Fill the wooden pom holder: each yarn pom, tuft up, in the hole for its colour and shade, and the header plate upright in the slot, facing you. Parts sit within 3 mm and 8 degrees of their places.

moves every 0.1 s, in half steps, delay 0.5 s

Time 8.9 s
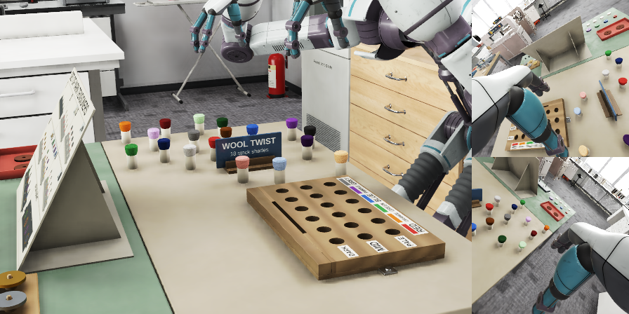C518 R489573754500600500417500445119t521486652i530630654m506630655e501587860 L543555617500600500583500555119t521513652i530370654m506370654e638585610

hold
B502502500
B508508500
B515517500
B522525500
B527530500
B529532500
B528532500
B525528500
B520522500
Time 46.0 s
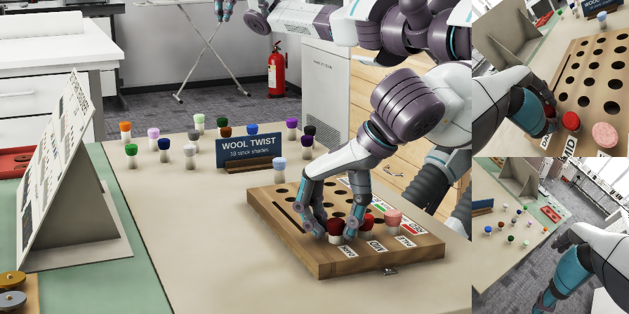C518 R507553763500600500417500445119t521486652i530630654m506630655e524565871 L539616519500600500588500453033t521470653i534416655m509416655e639578579

L500478500
L500456504
L503442529
L511446560
L517460586e587508487
L520478602e592510489
L519492609
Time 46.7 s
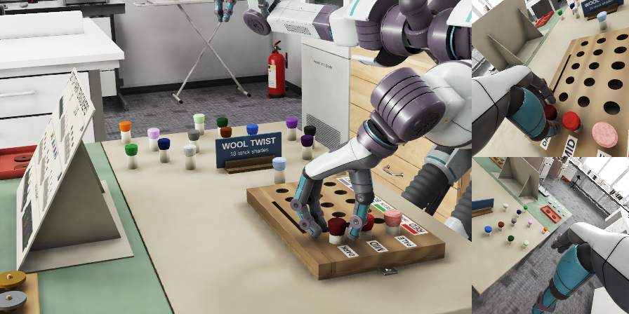C518 R507553763500600500417500445119t521486652i530630654m506630655e524565871 L539615519500600501588500453039t521472653i534412655m509412655e639577579

L518496612
L518500612
L518500612
L518500611e555502502
L518502611e551498503
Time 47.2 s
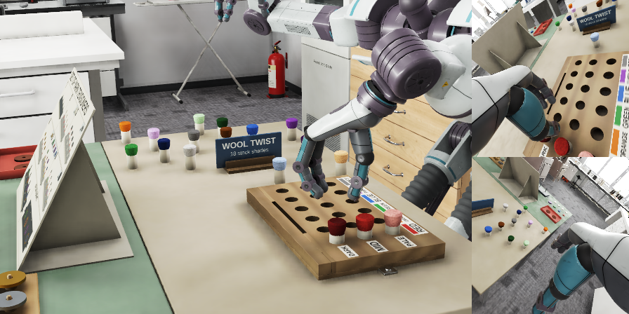C518 R507552763500600500417500445119t521486652i530630654m506630655e524565871 L542603535500600499588499453039t521472653i534412655m509412655e654577576

L518500611e546496503
L518502612e542496504
L518500612
L520502613
L518504612
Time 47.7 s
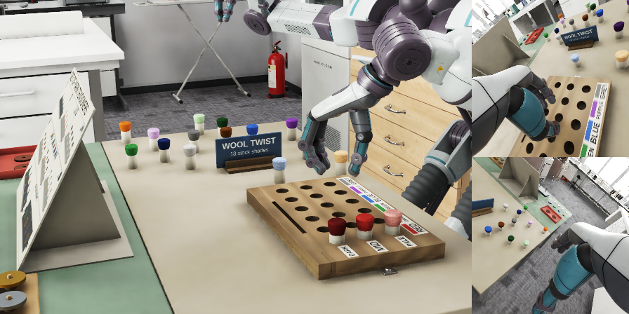C518 R507553763500600500417500445119t521486652i530630654m506630655e524565871 L547603563500600499588500453039t521472653i534412655m509412655e671579576

L518506611
L516508605
L515512597
L513520576
L510526551e508500501
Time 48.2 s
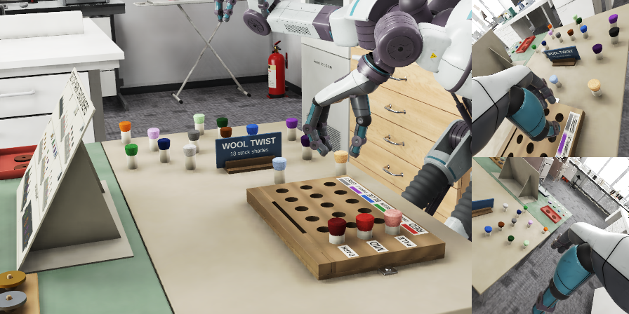C518 R507553763500600500417500445119t521486652i530630654m506630655e524565871 L551603591500600499588500453039t521472653i534412655m509412655e681578577

L505520526
hold
L500500500
hold
L500500500
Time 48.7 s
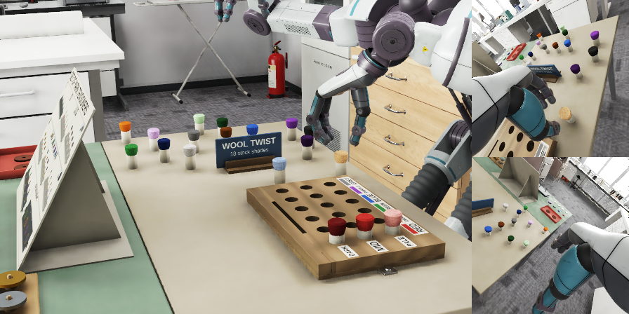C518 R507553763500600500417500445119t521486652i530630654m506630655e524565871 L556605616500600499588500453039t521472653i534412655m509412655e684579578

L500510500
L502522501
L502534501
L501540498t500497500i500501500m500502500
L500536500t500494500i500505500m500505500
L500528500t500494500
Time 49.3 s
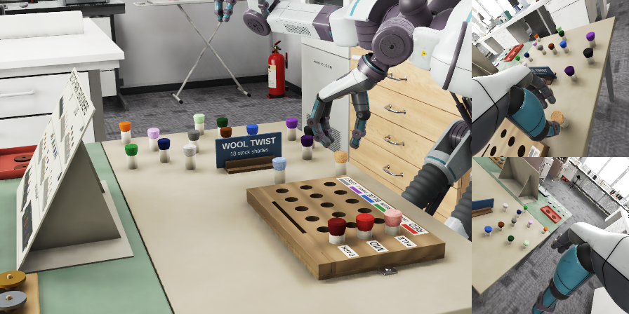C518 R507553763500600500417500445119t521486652i530630654m506630655e524565871 L556608620500600500588500453039t521472653i534412655m509412655e685579578

L500516500t500495500i500505500m501505500
Lt500496500i500505500m501505500
Lt500496500i500505500m500505500
Lt500496500i500505500m500505500
Lt500495500i500505500m500505500
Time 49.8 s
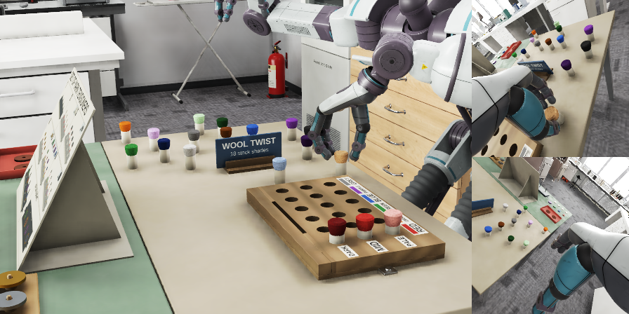C518 R507553763500600500417500445119t521486652i530630654m506630655e524565871 L557616620500600501588500453035t521469653i534413655m509414655e686581578

Lt500500499i500505500m500502500
Lt500499500i500501500
L500498500t500495498i499501499m500502498
L501480498t501490498i499502499m500504498
L501456492
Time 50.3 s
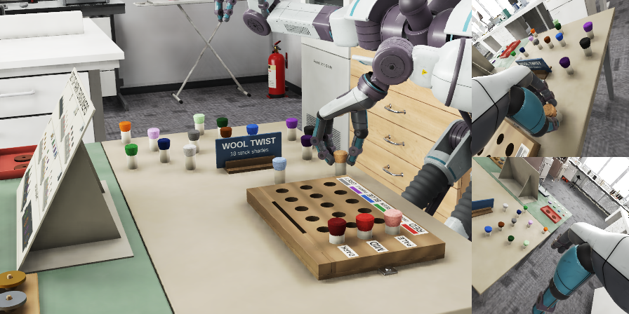C518 R507553763500600500417500445119t521486652i530630654m506630655e524565871 L557618620500600500588500453021t522463653i534421655m509422655e687582578

L501442464t500493498
L502442434i500504499
L505456407e511482500
L505470395t500492499e513484501
L506486388t500491498i499504499m499505499
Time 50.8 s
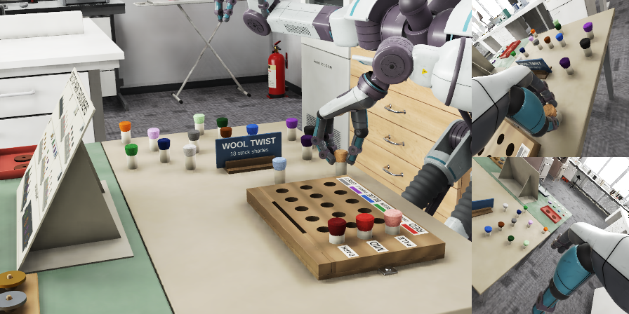C518 R507553763500600500417500445119t521486652i530630654m506630655e524565871 L557616620500600501588500453018t522462653i533423655m509423654e687581578

L506494388
L506498386
L508500387m500505498
L508502387e488498497
L506502388e478498496
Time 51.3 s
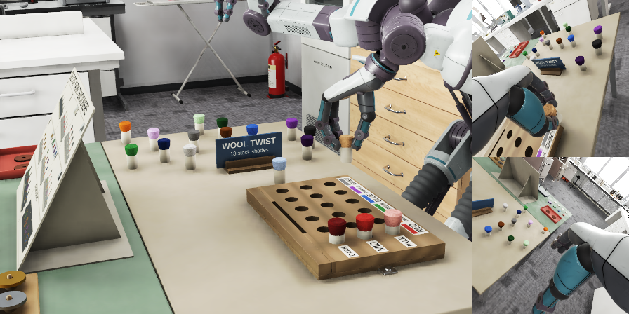C518 R507553763500600500417500445119t521486652i530630654m506630655e524565871 L557604602500600501588501453017t522461653i534424655m509423654e688577578

L504500387e472498495
L503502389e465502495
L506504393e465500495
L505508401e463502496
L504514424e471502497
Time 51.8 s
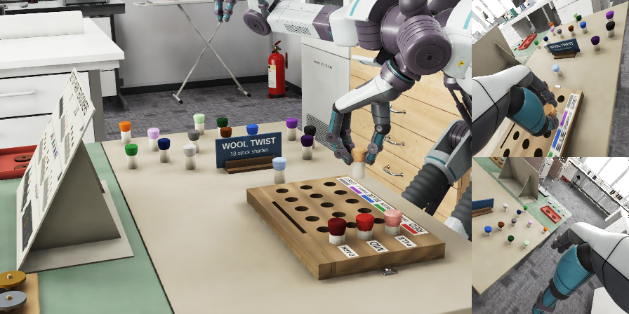C518 R507553763500600500417500445119t521486652i530630654m506630655e524565871 L559603573500600501588501453017t522461653i534423655m509424655e687578578

L502520451
L501516477
L498506493
hold
hold
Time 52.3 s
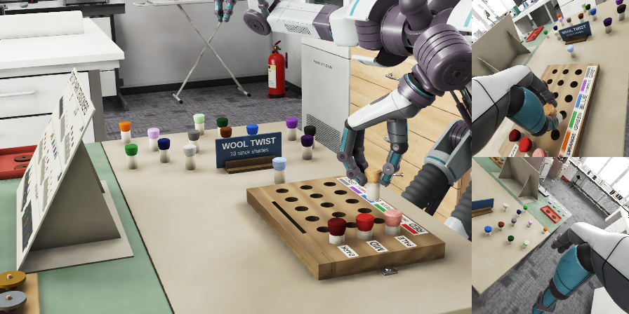C518 R507553763500600500417500445119t521486652i530630654m506630655e524565871 L561604545499600502588501453017t522461653i534424655m509424655e679578577

L500506500
L501514498
L500518500
L500520500
L500522500
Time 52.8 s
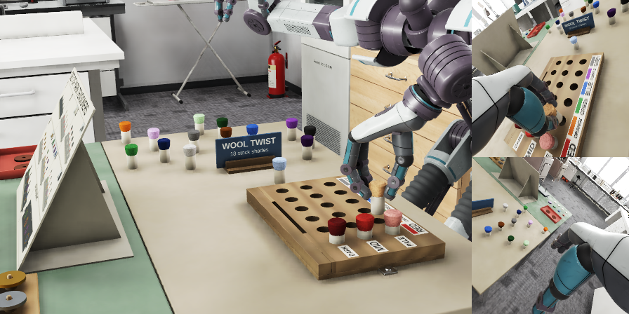C518 R507553763500600500417500445119t521486652i530630654m506630655e524565871 L561607539500600501588501453017t522461653i534424655m509424655e676579576

L500524500t500493499m500503499
L500526500t500498500i500501500m500501500
L500526500t500501500i500499500m500499500
L500516500
Li500499500m500499500
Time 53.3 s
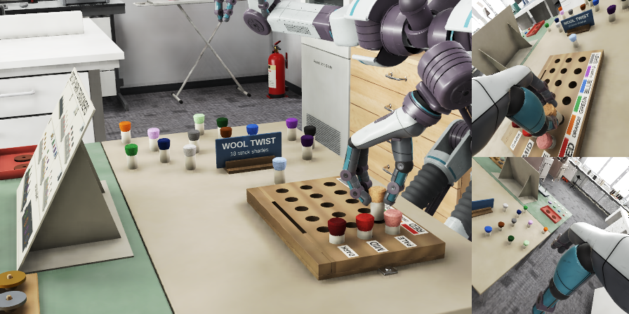C518 R507553763500600500417500445119t521486652i530630654m506630655e524565871 L561610539500600501588500453017t522461653i534424655m509424655e676580577

Lt500501500i500498500m500498500
Lt500503500i500496500m500497500
Lt500507500i500493500m500493500
Lt500510500i500491500m500491500
Lt500507500
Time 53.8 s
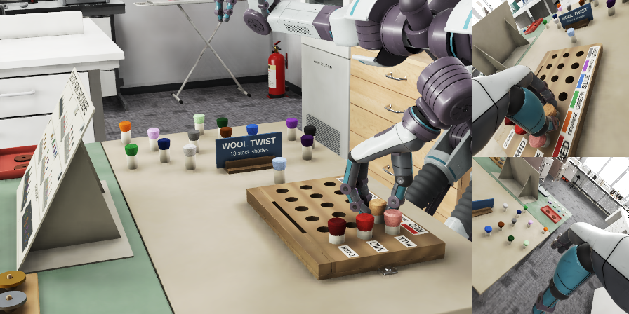C518 R507553763500600500417500445119t521486652i530630654m506630655e524565871 L561616539500600501588500453019t522463654i534423655m509423655e677582577

Lt500503500
hold
hold
L500490500
L500466500
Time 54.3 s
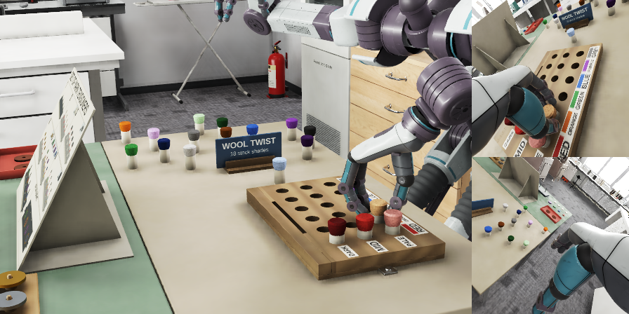C518 R507553763500600500417500445119t521486652i530630654m506630655e524565871 L561616539500600501588500453032t521469654i534416655m509416655e677582577

L492442510e491478496
L472430532
L452438556
L436458576
L428478583e462498498
L424490588e458500498
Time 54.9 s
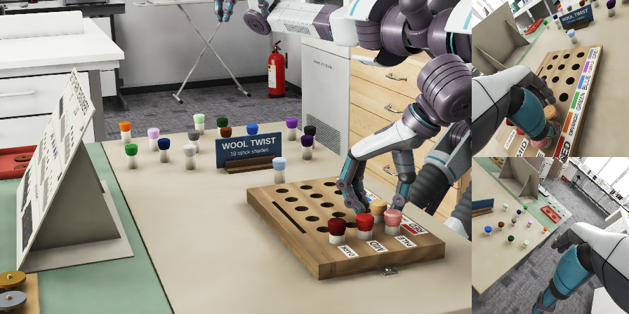C518 R507553763500600500417500445119t521486652i530630654m506630655e524565871 L561614539500600501588500453039t521472654i534412655m509412655e677581577

L426494589e460498499
L425500591
L426500589
L425502591
L426500589e442502505
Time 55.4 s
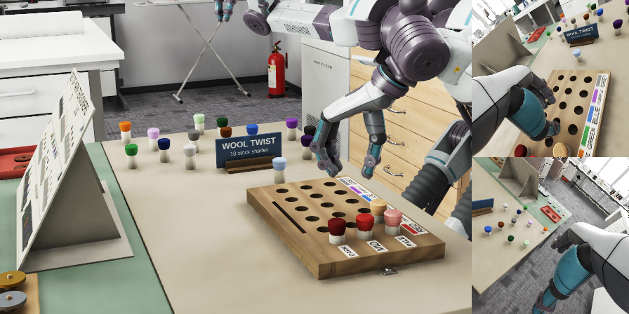C518 R507553763500600500417500445119t521486652i530630654m506630655e524565871 L548601553500600500588500453039t521472654i534412655m509412655e669578576

L423500590e439498506
L426498589e434498508
L425500591e431502511
L426500589e430500513
L426502589e427500516
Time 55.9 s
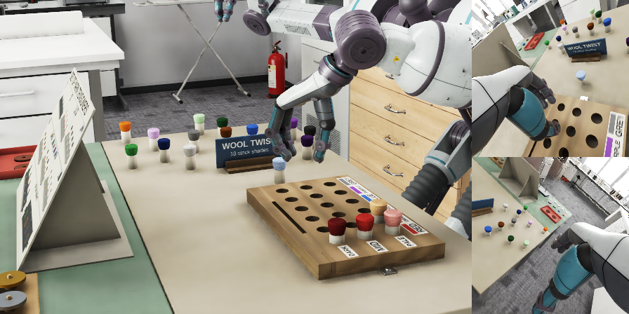C518 R507553763500600500417500445119t521486652i530630654m506630655e523565871 L529600576500600500588500453039t521472654i534412655m509412655e656579576

L424500588e425500520
L423498590e424498524
L426500589e421496527
L426500589e422494529
L426500589
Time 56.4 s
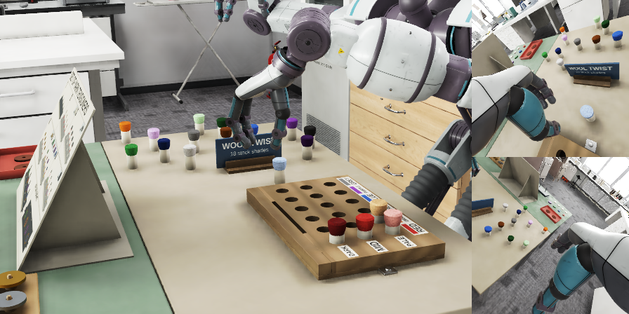C518 R507553763500600500417500445119t521486652i530630654m506630655e524565871 L510600599501600500588500453039t521472654i534412655m509412655e639578579

L425498591
L425500591
L426502589e420488545
L426502589
L426500589
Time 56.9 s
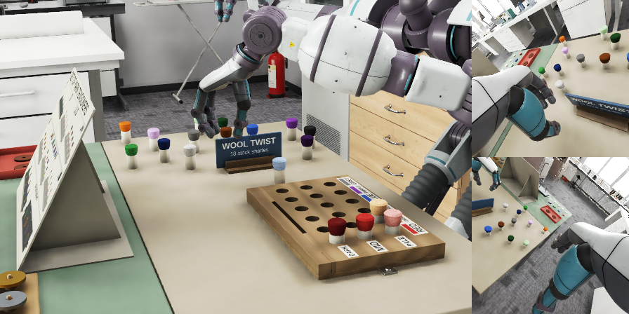C518 R507553763500600500417500445119t521486652i530630654m506630655e523565871 L491600622501600500588500453039t521472654i534412655m509412655e618577585

L426500589
L426500589e424486562
L424500588e426484567
L426498589e426484572
L425498591e428488579
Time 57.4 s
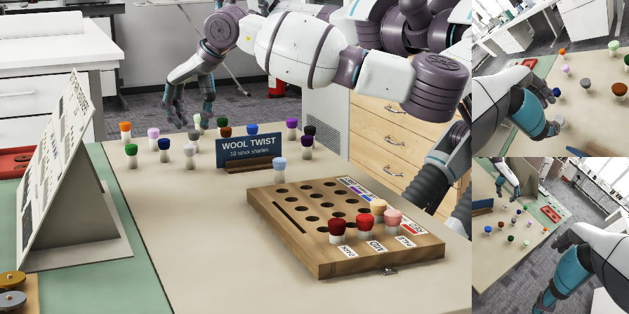C518 R507552763500600500417500445119t521486652i530630654m506630655e524565871 L472600645501600500588500453039t521472654i534412655m509412655e597575596

L425500591e430488584
L424502588e432484589
L424506588e436486595
L427510587e445478594
L433516583e450460592
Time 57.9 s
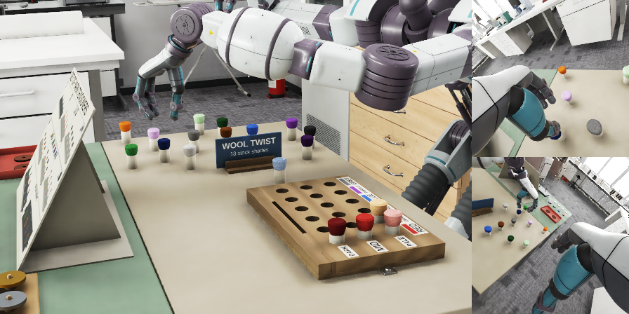C518 R507553763500600500417500445119t521486652i530630654m506630655e524565871 L452600668501600500588500453039t521472654i534412655m509412655e576572614

L443524568e461462581
L459530544e475474557
L476532523e491488529
hold
hold
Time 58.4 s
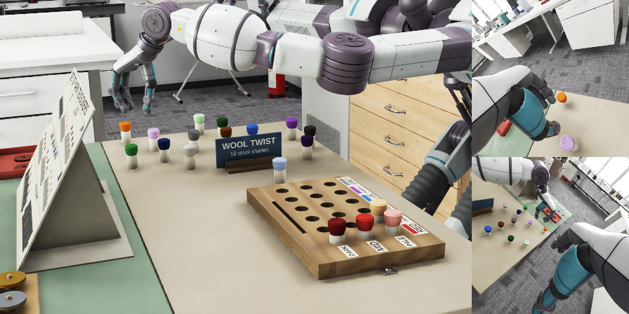C518 R507553763500600500417500445119t521486652i530630654m506630655e523565871 L433601692501600501588499453039t521472654i534412655m509412655e559568638

hold
hold
L500514500
L503526499
L503538499
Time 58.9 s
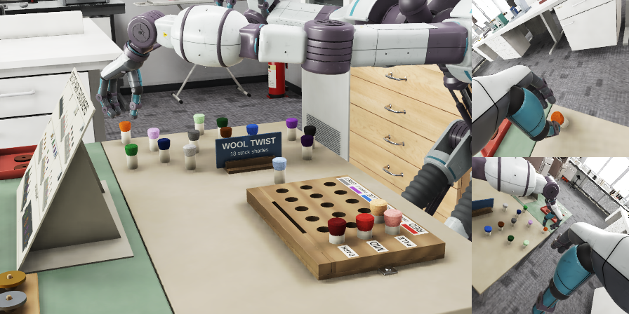C518 R506553763500600500417500445119t521486652i530630654m506630655e524565871 L424608703500600500588500453039t521472654i534412655m509412655e553562652

L501540498t500496500i500503500m500503500
L500536500t500493500i500506500m500506500
L500528500
L500514500t500494500i500506500m500506500
Lt500495500i500506500m500506500
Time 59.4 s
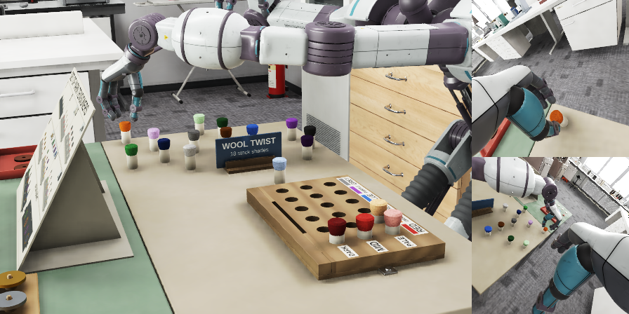C518 R507553763500600500417500445119t521486652i530630654m506630655e524565871 L424610702500600500588500453039t521472654i534412655m509412655e553564651

Lt500495500i500506500m500506500
Lt500495500i500506500m500506500
Lt500500499i500502500m500503500
Lt500495499i500502499m500502499
Lt500491498i499503499m500503498
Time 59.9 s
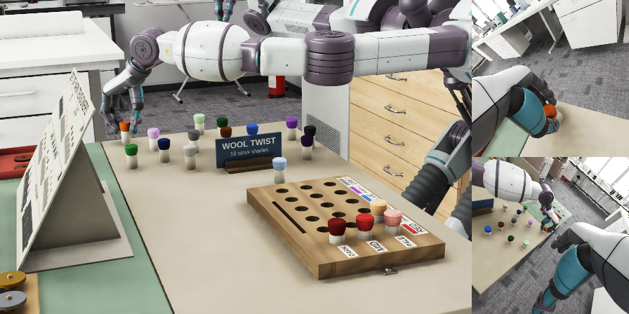C518 R507553763500600500417500445119t521486652i530630654m506630655e524565871 L425618702500600500588500453026t522465654i534418655m509418655e553568650

L500496500t501488497i499504498m500504497
L500476500
L504450495t501489497i499506498m499506498e505470493
L518430477e514458471
L533424455e525458448
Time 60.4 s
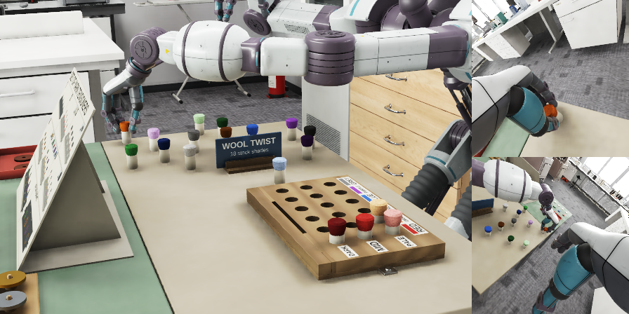C518 R507553763500600500417500445119t521486652i530630654m506630655e524565871 L425618702500600500588500453019t522463654i534423655m509424655e553568650

L548436433e542468422
L560454419e549480410
L567476408e558492403
L569488407e564502403
L569498407e566504410
